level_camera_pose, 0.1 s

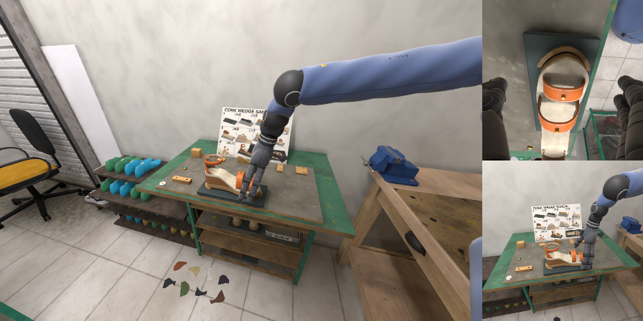R 40 386 505, -25 97 7, -26 0 -96, 152, tips 0 -92 177, 15 90 178, -15 90 178. Base. Head -9 30. Camera 474, 0 50 87, 100 0 0
R510597376475597507474500404152t500500500i500500500m500500500 B500500500 E500500

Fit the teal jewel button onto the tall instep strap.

R510594376475597507474500404141t500512500i500488500m500488500 E501501
